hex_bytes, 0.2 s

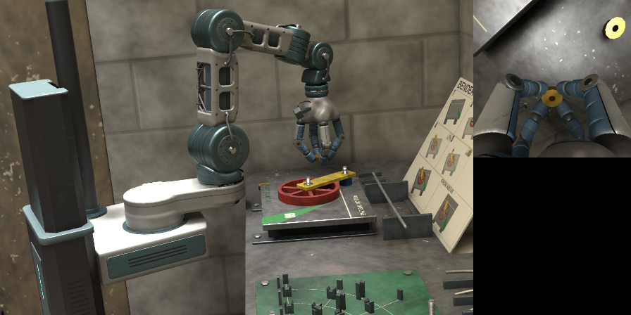R 174 497 1725, 0 100 0, -17 0 99, 26, tips 0 -22 155, 22 0 155, 0 22 156, -22 0 156. Base. Camera 572, -2 27 96, 100 9 0

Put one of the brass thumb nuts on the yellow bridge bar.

8095806FB7FA7F03B0EEF800800800800800800800800800800800800800800800
